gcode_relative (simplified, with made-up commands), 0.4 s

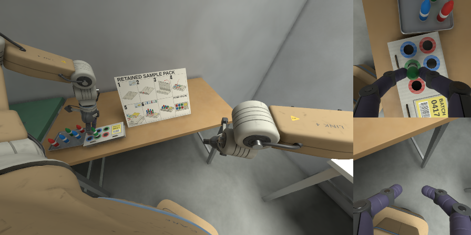R 422 10 126, 51 15 -84, 28 -96 1, 28, tips 0 -23 146, 0 22 146. L 245 594 98, -19 27 -94, 81 58 0, 13, tips 0 16 146, 0 -14 146. Base. Camera 94 39 571, 63 31 -71, 44 -90 0

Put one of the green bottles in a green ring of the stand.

T1 G91 G1 X-0.4 Y0.2 Z0.2 A0.0 B0.0 C0.0 S28.6
T2 G91 G1 X-1.8 Y1.3 Z-10.5 A0.2 B-1.0 C0.0 S0.5
